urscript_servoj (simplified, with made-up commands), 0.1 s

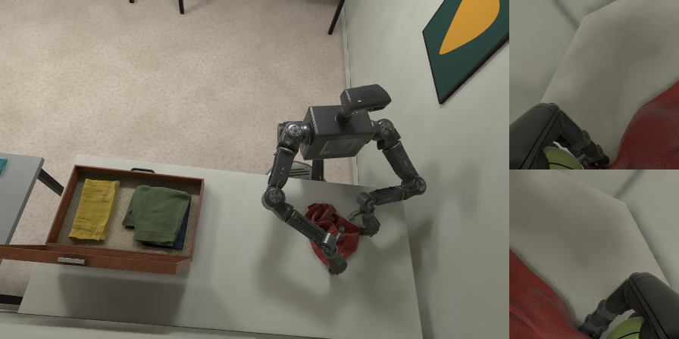R joints 82 28 -93 78 75 -45 15, 604 -61 33, 2 0 -100, 77 64 2, 1, tips 16 34 124, 22 50 126, 9 50 126, -13 47 122, -27 49 109. L joints 66 30 -77 116 34 -109 101, 467 117 46, 1 1 -100, -87 -49 -1, 1, tips 16 -36 125, 21 -51 126, 4 -52 126, -13 -47 122, -27 -49 109. Torso joints 353. Base. Camera 770 -616 1516, -42 15 -90, 13 99 10
right: servoj([1.4379, 0.4892, -1.6297, 1.3563, 1.3108, -0.7799, 0.2613])
right: rq_move(251)
right: set_thumb([0.016, 0.034, 0.124])
right: set_index([0.022, 0.050, 0.126])
right: set_middle([0.009, 0.050, 0.126])
right: set_ring([-0.013, 0.047, 0.122])
right: set_little([-0.027, 0.049, 0.109])
left: servoj([1.1577, 0.5306, -1.3463, 2.0171, 0.5948, -1.9102, 1.7624])
left: rq_move(253)
left: set_thumb([0.016, -0.036, 0.125])
left: set_index([0.021, -0.051, 0.126])
left: set_middle([0.004, -0.052, 0.126])
left: set_ring([-0.013, -0.047, 0.122])
left: set_little([-0.027, -0.049, 0.109])
set_torso([0.353])
set_base([0.000, 0.000, 0.0000])

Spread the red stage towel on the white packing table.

right: servoj([1.4703, 0.5298, -1.6172, 1.4151, 1.3039, -0.7957, 0.2912])
right: rq_move(255)
right: set_thumb([0.020, 0.071, 0.107])
right: set_index([0.018, 0.028, 0.115])
right: set_middle([0.005, 0.039, 0.120])
right: set_ring([-0.013, 0.048, 0.122])
left: servoj([1.2342, 0.5268, -1.3853, 2.0312, 0.6519, -1.9334, 1.8035])
left: rq_move(255)
left: set_thumb([0.020, -0.074, 0.105])
left: set_index([0.019, -0.030, 0.116])
left: set_middle([0.005, -0.041, 0.120])
left: set_little([-0.028, -0.049, 0.110])
set_base([0.000, 0.000, 0.0003])
